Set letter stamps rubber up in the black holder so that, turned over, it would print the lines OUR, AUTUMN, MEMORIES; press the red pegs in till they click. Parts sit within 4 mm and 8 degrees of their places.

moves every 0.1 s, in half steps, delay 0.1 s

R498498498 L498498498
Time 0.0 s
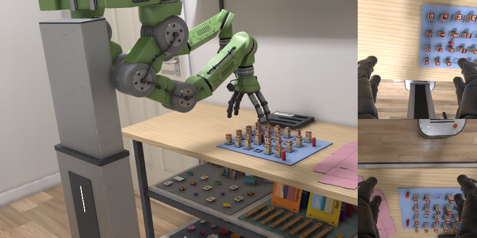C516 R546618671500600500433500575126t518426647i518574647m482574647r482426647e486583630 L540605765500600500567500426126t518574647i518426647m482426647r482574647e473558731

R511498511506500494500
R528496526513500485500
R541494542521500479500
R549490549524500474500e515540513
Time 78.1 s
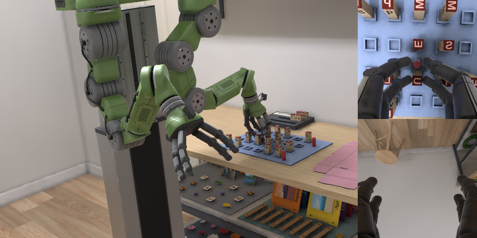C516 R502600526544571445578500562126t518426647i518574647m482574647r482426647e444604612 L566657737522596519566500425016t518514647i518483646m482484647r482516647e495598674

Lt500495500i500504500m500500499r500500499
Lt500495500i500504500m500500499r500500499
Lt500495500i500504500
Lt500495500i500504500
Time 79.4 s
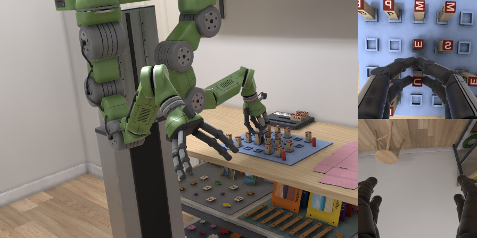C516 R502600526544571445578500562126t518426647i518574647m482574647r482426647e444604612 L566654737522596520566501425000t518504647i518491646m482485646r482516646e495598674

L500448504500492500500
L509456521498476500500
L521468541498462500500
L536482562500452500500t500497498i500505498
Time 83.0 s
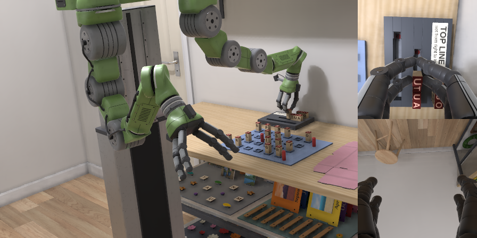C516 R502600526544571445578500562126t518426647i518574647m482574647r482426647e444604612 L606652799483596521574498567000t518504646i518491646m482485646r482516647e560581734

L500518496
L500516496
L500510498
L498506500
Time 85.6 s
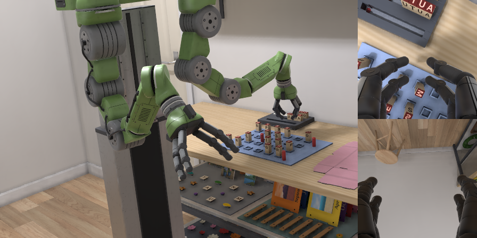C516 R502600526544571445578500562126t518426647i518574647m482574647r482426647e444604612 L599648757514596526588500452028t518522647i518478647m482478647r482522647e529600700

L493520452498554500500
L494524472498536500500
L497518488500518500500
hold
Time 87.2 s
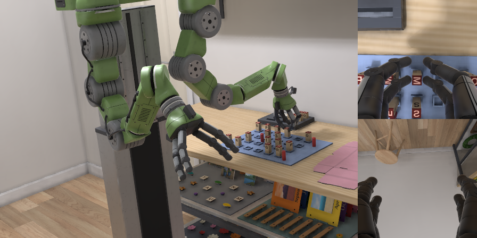C516 R502600526544571445578500562126t518426647i518574647m482574647r482426647e444604612 L599656748522596519565501424015t518514647i518484647m482483647r482517647e520603694

Lt500494500i500506500m500505500r500495500
L498500500t500494500i500506500m500500499r500500499
Lt500494500i500506500
Li500506500
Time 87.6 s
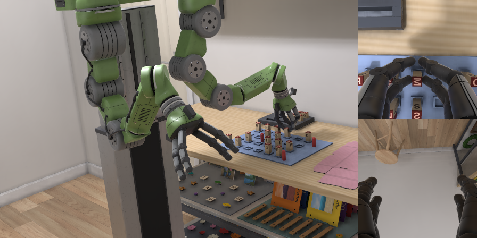C516 R502600526544571445578500562126t518426647i518574647m482574647r482426647e444604612 L598657748522596519565501424000t518506647i518491647m482484646r482516647e520603694

Lt500499500i500502500m500501500r500499500
Lt500496497i500506496m500507498r500493498
Lt500491495i500513493m500514495r500486495
hold
L498498500t500498499i500503499m500504499r500495499
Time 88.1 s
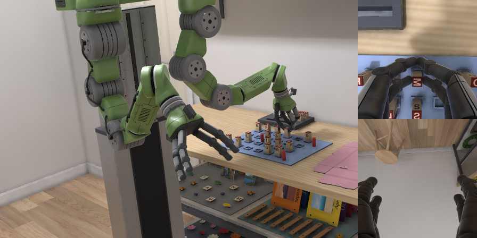C516 R502600526544571445578500562126t518426647i518574647m482574647r482426647e444604612 L598657748522596519565501424000t518505646i518493646m482485646r482515646e520603694

L498494500
L498488500
L498466500498498500500t500498499r500495498
L498446504498490500500
L499436520500468500500
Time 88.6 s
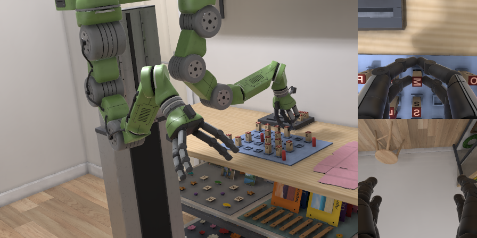C516 R502600526544571445578500562126t518426647i518574647m482574647r482426647e444604612 L598652748522596519566500425000t518505646i518493646m482485646r482515647e521601695

L498440538500446500500
L502458568500434500500
L506478596500430500500
L509492618500428500500
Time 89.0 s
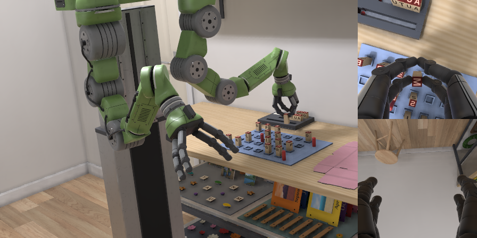C516 R502600526544571445578500562126t518426647i518574647m482574647r482426647e444604612 L599642756515596525587500450000t518506646i518493646m482485646r482515646e527599699

L512496629500428500500
L510498634502428500500
L510496630502428500500
L507498614502428500500
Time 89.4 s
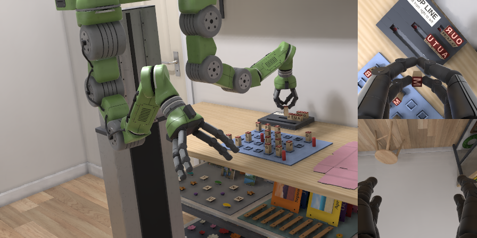C516 R502600526544571445578500562126t518426647i518574647m482574647r482426647e444604612 L601642783500596528600500501000t518506646i518493646m482485646r482515646e543593716

L504500592502428500500
L500506560502436500500
L498514532502446498500
L497530510502462498500
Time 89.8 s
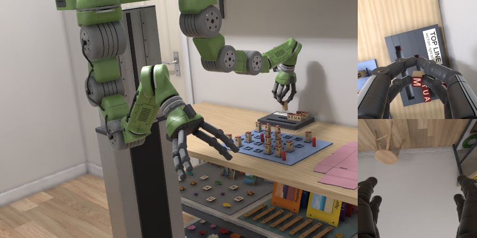C516 R502599526544571445578500562126t518426647i518574647m482574647r482426647e444604612 L603642802484596524586501550000t518506646i518493646m482485646r482515646e557580733

L496540500502476500500
L498534498502488500500
L500522500
L498510500
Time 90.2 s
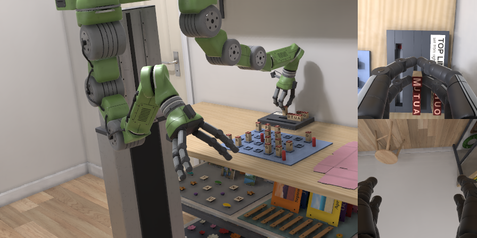C516 R502600526544571445578500562126t518426647i518574647m482574647r482426647e444604612 L602650804480596521574501567000t518506646i518493646m482485646r482515646e561578737

hold
hold
hold
hold
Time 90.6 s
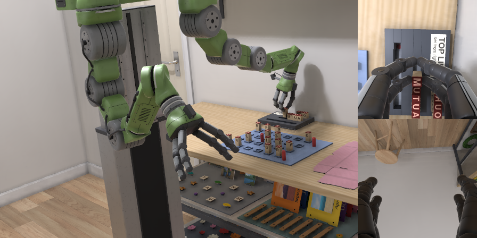C516 R502600526544571445578500562126t518426647i518574647m482574647r482426647e444604612 L602651804480596522574500567000t518506646i518493646m482485646r482515646e560579737

L500502498498500496500
L502504496494502494500
L502510496
L500514496
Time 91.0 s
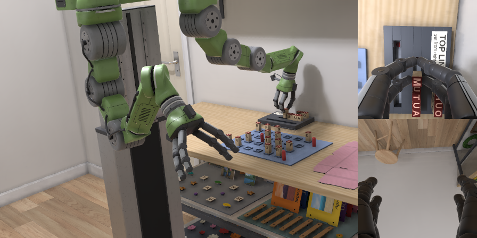C516 R502600526544571445578500562126t518426647i518574647m482574647r482426647e444604612 L603652803482597519575501566000t518506646i518493646m482485646r482515646e560579737

L500518496
L500516496
L500510498
L498508498
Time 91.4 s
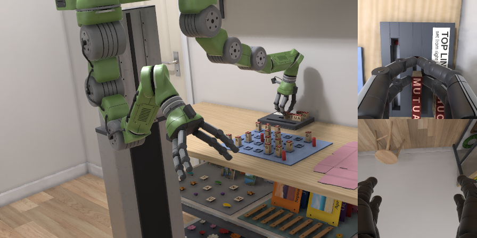C516 R502600526544571445578500562126t518426647i518574647m482574647r482426647e444604612 L603656802482597519575501567000t518506646i518493646m482485646r482515646e561579737

hold
hold
hold
hold
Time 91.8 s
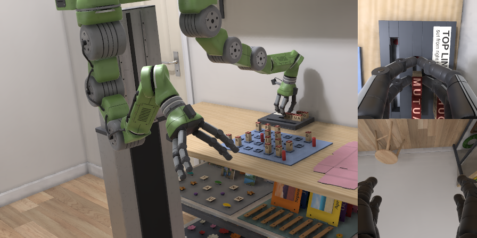C516 R502600526544571445578500562126t518426647i518574647m482574647r482426647e444604612 L603657802482597519575501566000t518506646i518493646m482485646r482515646e561579738

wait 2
L498498498
hold
Li500503498
hold
Lt500498499
Lt500503500i500499500m500502499r500498499
L496496500t500511501i500491501m500497500r500503500
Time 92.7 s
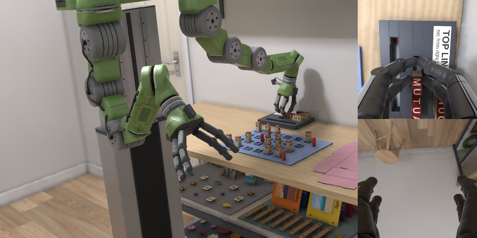C516 R502600526544571445578500562126t518426647i518574647m482574647r482426647e444604612 L604657802482597519575501566000t518506646i518492646m482485646r482515646e561579737

L496494500t500516500i500486501m500494500r500506500
L498490498t500513500m500494500r500506500
L494476494
L487462489t500502500
